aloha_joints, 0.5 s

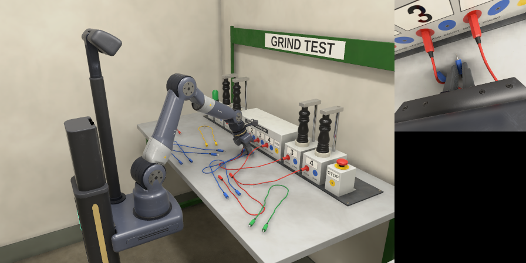R joints -13 36 84 -9 36 18, 607 101 867, 42 0 -91, 0 -100 0, 11. Torso joints 395. Base. Camera -241 -1162 1581, 38 85 -37, 90 -43 -5
[-0.219, 0.621, 1.468, -0.157, 0.636, 0.322, 0.10, 0.395, 0.000, 0.000, 0.000]

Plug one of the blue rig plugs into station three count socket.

[-0.208, 0.572, 1.441, -0.136, 0.710, 0.287, 0.00, 0.395, 0.000, 0.000, 0.000]
